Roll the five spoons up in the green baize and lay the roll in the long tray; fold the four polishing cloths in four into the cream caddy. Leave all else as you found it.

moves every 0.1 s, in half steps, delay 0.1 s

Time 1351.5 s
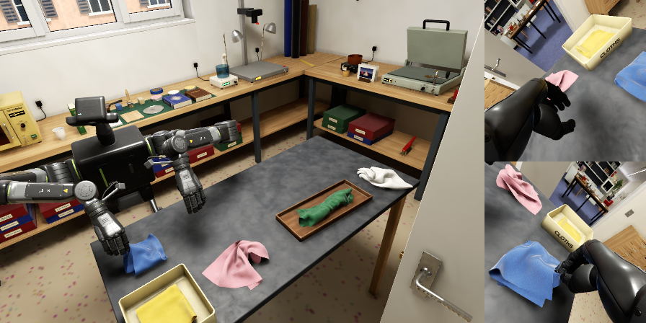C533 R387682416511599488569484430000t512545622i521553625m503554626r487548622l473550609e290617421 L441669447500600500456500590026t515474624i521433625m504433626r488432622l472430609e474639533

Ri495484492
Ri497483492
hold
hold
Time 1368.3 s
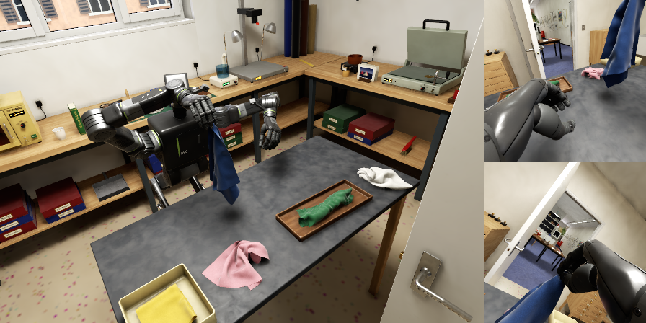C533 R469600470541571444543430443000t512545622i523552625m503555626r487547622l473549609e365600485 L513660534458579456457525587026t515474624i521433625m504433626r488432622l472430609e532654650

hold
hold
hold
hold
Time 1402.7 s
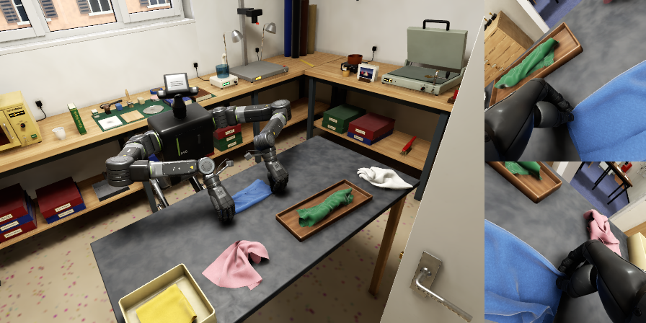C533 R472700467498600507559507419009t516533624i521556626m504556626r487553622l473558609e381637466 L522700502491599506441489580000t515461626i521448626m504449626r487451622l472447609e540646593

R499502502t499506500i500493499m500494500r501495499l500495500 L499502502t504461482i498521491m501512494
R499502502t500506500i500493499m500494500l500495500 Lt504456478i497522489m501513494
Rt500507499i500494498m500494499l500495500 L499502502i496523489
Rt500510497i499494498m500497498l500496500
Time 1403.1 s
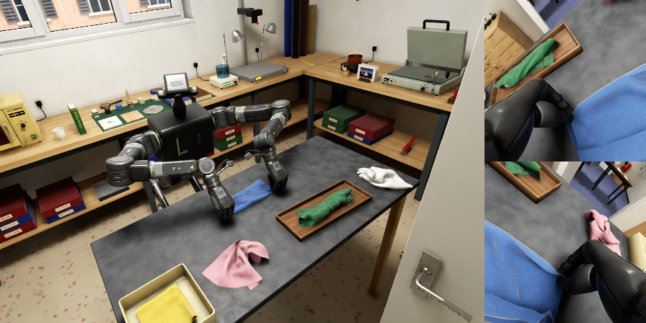C533 R472700467499600507558507419001t515535626i522551626m504552627r488547621l473552609e381637466 L521699502491599506441489580000t516460626i521448626m504453625r487453622l472451609e540646593

R497502501t502524491i498487495m501493496 L499500502t504458479
Rt504536483i497481491m501489494
Rt505539481i497479490m501488494
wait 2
R497500501
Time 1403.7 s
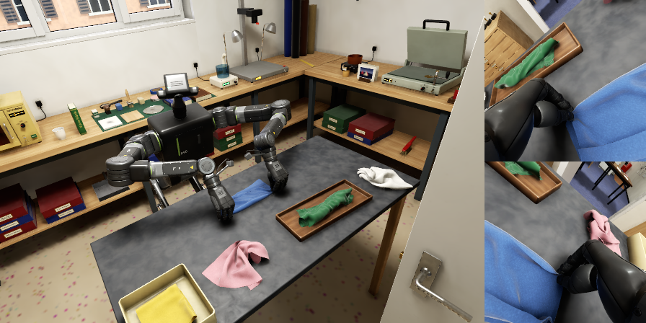C533 R472700467499600507558507419000t516538625i522550625m505551626r488547621l473549609e381637466 L522699502491599507441489580000t516459626i522448626m505453625r487453622l472451609e540646593

hold
Ri496479489m500487493
R497502501
hold
L499500502
Rt504537481
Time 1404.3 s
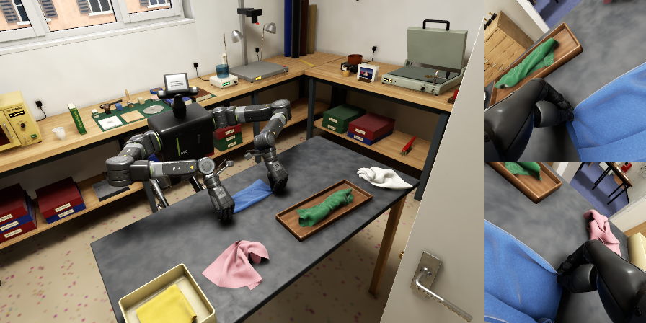C533 R472700467499600507558507419000t516539625i522551626m504551626r488547621l473549609e381637466 L522699502491599507441489580000t516459626i522448626m505453625r487453622l472451609e540646593

hold
R497500501
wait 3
R497498501 L497498501
R497492501 L497492501498500499500
R499486502 L497486503
R499480504 L497480503499500497500
R499476504 L495478502499500497500
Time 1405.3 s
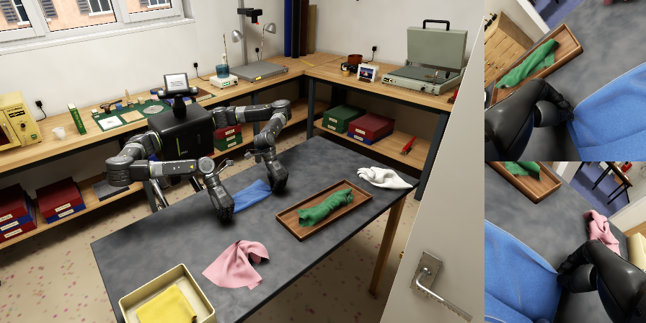C533 R472699467498600508558507419000t516539625i522551626m504551626r488547621l473549609e381637466 L522698502491599506441490580000t516459626i522447626m505453625r487453622l472451609e540645593

R497476503 L493476502
R497476501 L493476502498500499500
R499478504 L495478502496500499500
R499478504 L495478502
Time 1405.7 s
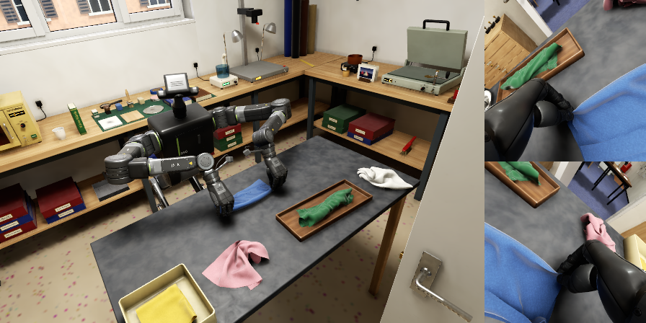C533 R472695468498600507558507419000t516539625i522551626m504551626r488547621l473549609e380635466 L521694502492600505441491580000t516459626i522447626m506453625r487453622l472451609e540644594

R499478504 L495478502
R499480502 L495482502499502497500
R499486502 L497486501
R499492502
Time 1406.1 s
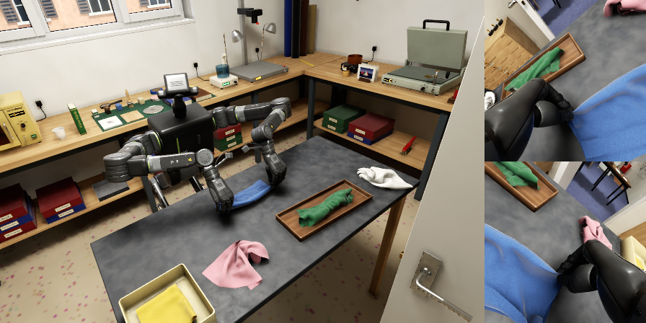C533 R472690468499600507558507419000t516539625i522551626m504551626r488547621l473549609e380633467 L520691502493600504442493581000t516459626i522447626m506453625r487453622l472451609e540642594

hold
L497498501
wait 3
R497494503 L497494503
R493490506 L493490506
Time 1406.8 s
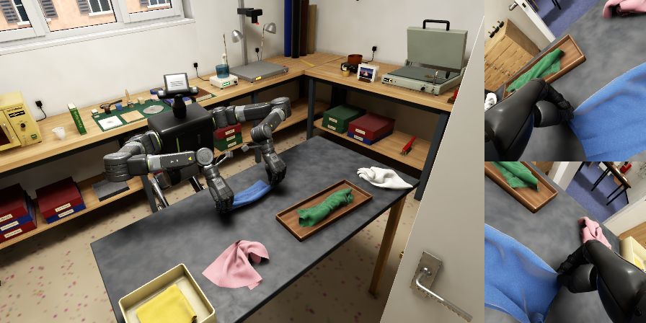C533 R472690468498600508558507419000t516539625i522551626m504551626r488547621l473549609e380633467 L520690502493600503442493581000t516459626i522447626m506453625r487453622l472451609e540642594

R492484510499500497500 L491484512498498499500
R488478515 L488478515496500499500
R487472518497500497500 L485472518497500497500
R486468520e489478507 L483466522497500497500
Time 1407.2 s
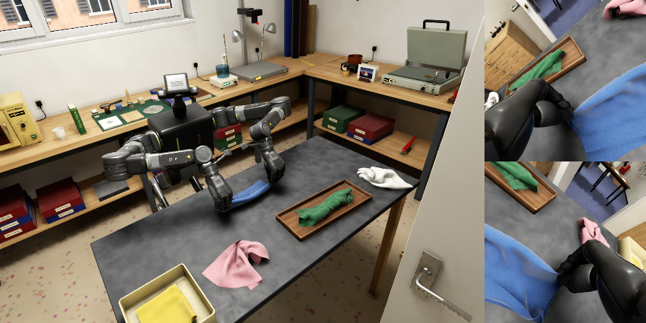C533 R471687470500600507558506419000t516539625i522551626m504551626r488547621l473549609e378631467 L519687504494600502441495581000t516459626i522447626m506453625r487453622l472451609e540641596

R484466520496498499500 L483466523e499482515
R484464520496500499500 L483466523496500499500e499482519
R483464522497500497500 L481466521497500497500
R483468522497500497500 L481466521497500497500
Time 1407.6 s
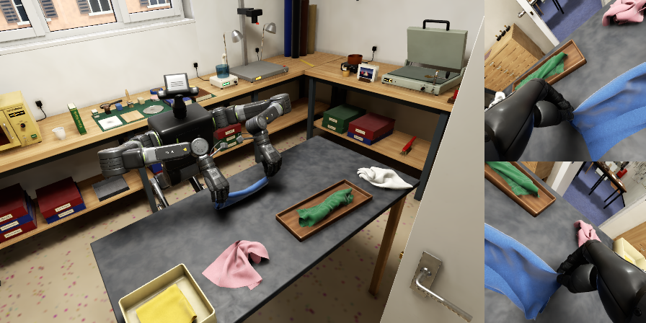C533 R468680474501600504559503419000t516539625i522551626m504551626r488547621l473549609e376627468 L515680508496600500441498581000t516459626i522447626m506453625r487453622l472451609e540637599

R483468522 L481466521
R483464523498500499500 L480464525498500499500
R481462527 L479464526
R479462528 L479462528
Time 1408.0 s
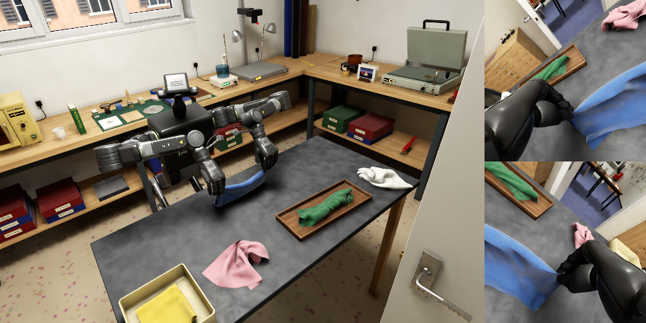C533 R465674478502600503559501419000t516539625i522551626m504551626r488547621l473549609e374623470 L512674513497600498441500581000t516459626i522447626m506453625r487453622l472451609e539635602

R479464528 L477464528
R477464528 L476464529
R476464529 L478464530
R476462529 L478462530
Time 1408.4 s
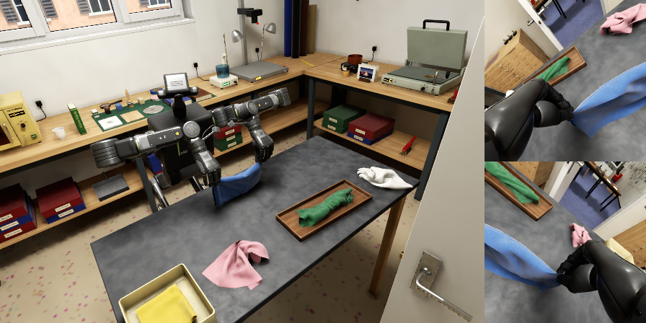C533 R461667483502600503559501419000t516539625i522551626m504551626r488547621l473549609e371620471 L508667518497600498441500581000t516459626i522447626m506453625r487453622l472451609e539632605

R479466526 L479466526
R483470523 L481470523e494480511
R487478517 L487478517
R491484512 L492484510
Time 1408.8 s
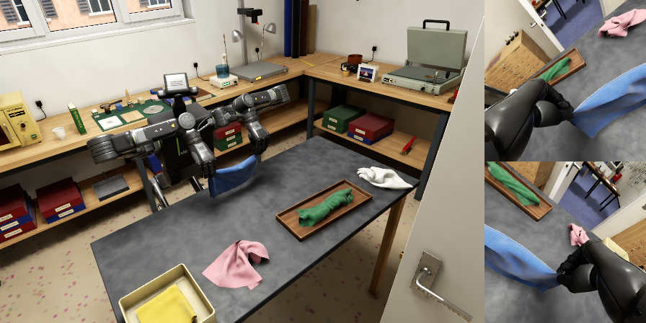C533 R457661488502600503559501419000t516539625i522551626m504551626r488547621l473549609e370617473 L504661523497600498441500581000t516459626i522447626m506453625r487453622l472451609e538629607

L495492507
hold
hold
hold
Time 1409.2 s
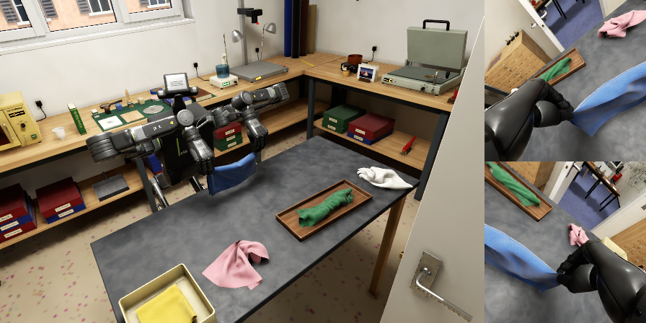C533 R457660489502600503559501419000t516539625i522551626m504551626r488547621l473549609e369617473 L504660524497600498441500581000t516459626i522447626m506453625r487453622l472451609e538628607

hold
hold
hold
R497498501498500499500
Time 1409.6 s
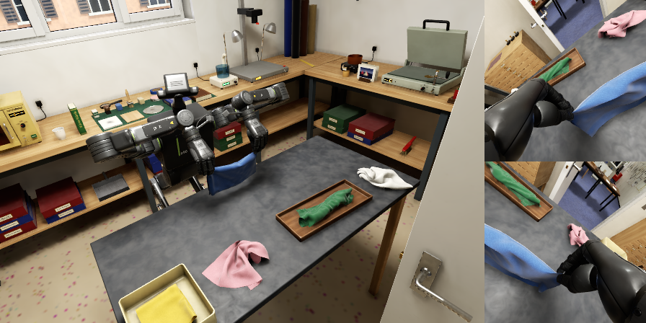C533 R457660489502600503559501419000t516539625i522551626m504551626r488547621l473549609e369617473 L504660524497600498441500581000t516459626i522447626m506453625r487453622l472451609e538628607

hold
hold
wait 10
R497500501 L497500501
R497504501 L497502501
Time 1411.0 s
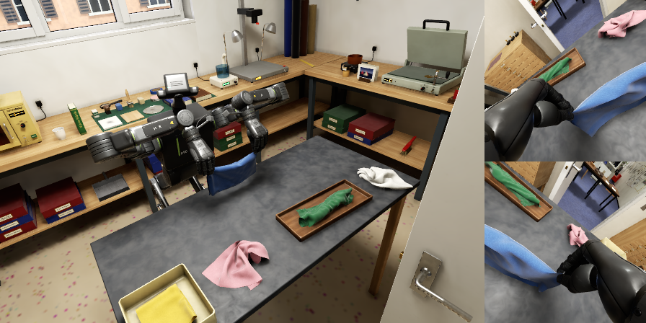C533 R457660489502600502559500419000t516539625i522551626m504551626r488547621l473549609e369616473 L504660524497600498441500581000t516459626i522447626m506453625r487453622l472451609e538628607

R497510503 L497508501
R499514504 L497514501
R499516502e498500499 L498518499
R501518498 L501518498
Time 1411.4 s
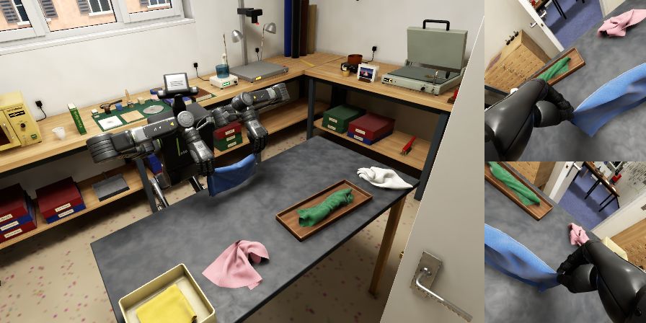C533 R457662489502600502559500419000t516539625i522551626m504551626r488547621l473549609e370617473 L504662524497600498441500581000t516459626i522447626m506453625r487453622l472451609e538629607

R503516493502500501500 L505518493
R507516488 L509516488502500501500
R513514482504500501500 L511514483
R514514480 L514512480504500501500
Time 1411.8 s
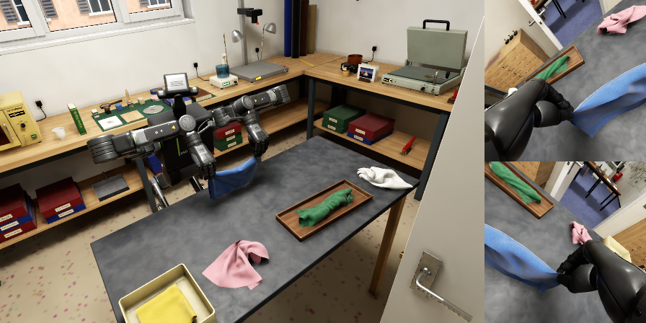C533 R458666488502600503559501419000t516539625i522551626m504551626r488547621l473549609e370619472 L505666522497600499441499581000t516459626i522447626m506453625r487453622l472451609e539631606

R515514478504500501500 L515512478
R515512478 L515512478503500503500
R515514478503500503500 L515514478503500503500
R517514478505500504500 L515516478505500504500
